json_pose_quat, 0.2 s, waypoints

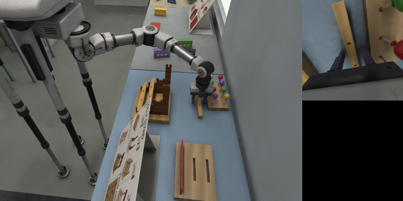R 840 26 16, 0 0 -100, 99 12 0, 51. Base. Camera 733 -815 856, -13 69 -71, 98 18 -1
{"arm": {"position": [0.840, 0.026, 0.016], "rotation": [0.000, -0.664, -0.748, -0.002], "gripper": 0.051}, "base": [0.000, 0.000, 0.000]}

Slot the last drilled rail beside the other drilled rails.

{"arm": {"gripper": 0.011}}
